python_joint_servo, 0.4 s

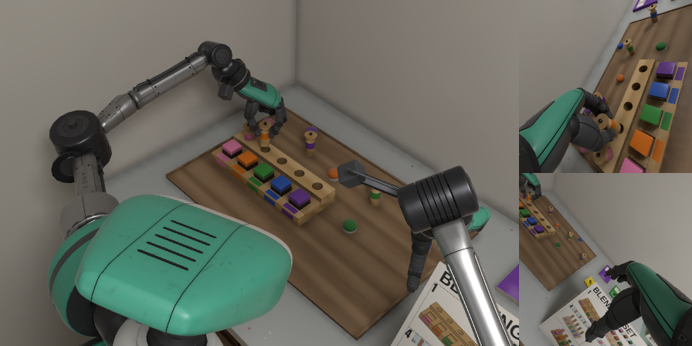R joints 144 49 -73 108 -74 96 -138, 419 -112 360, 0 -1 -100, 91 42 0, 96, tips 15 -12 123, 21 106 124, 4 106 125, -13 107 122, -28 104 102. L joints 128 80 -104 77 112 -69 -35, 561 485 102, -3 0 -100, -87 50 3, 14, tips 15 -32 124, 23 -61 125, 6 -61 125, -10 -43 56, -22 -42 51. Torso joints 143. Base. Camera -60 -443 1009, 40 61 -68, 83 -56 -2
right.servo_j([2.521, 0.862, -1.281, 1.889, -1.284, 1.668, -2.409])
right.gripper.move(0.096)
right.move_thumb(0.015, -0.012, 0.123)
right.move_index(0.021, 0.106, 0.124)
right.move_middle(0.004, 0.106, 0.125)
right.move_ring(-0.013, 0.107, 0.122)
right.move_little(-0.028, 0.104, 0.102)
left.servo_j([2.229, 1.394, -1.823, 1.349, 1.961, -1.204, -0.610])
left.gripper.move(0.014)
left.move_thumb(0.015, -0.032, 0.124)
left.move_index(0.023, -0.061, 0.125)
left.move_middle(0.006, -0.061, 0.125)
left.move_ring(-0.010, -0.043, 0.056)
left.move_little(-0.022, -0.042, 0.051)
torso.move(0.143)
base.move(0.000, 0.000, 0.000)

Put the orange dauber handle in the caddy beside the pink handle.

right.servo_j([2.525, 0.860, -1.279, 1.885, -1.281, 1.673, -2.410])
left.servo_j([2.260, 1.394, -1.866, 1.354, 1.966, -1.184, -0.615])
left.gripper.move(0.000)
left.move_thumb(0.015, -0.044, 0.120)
left.move_index(0.022, -0.055, 0.123)
left.move_middle(0.006, -0.054, 0.122)
left.move_ring(-0.011, -0.042, 0.057)
left.move_little(-0.022, -0.041, 0.051)
torso.move(0.141)
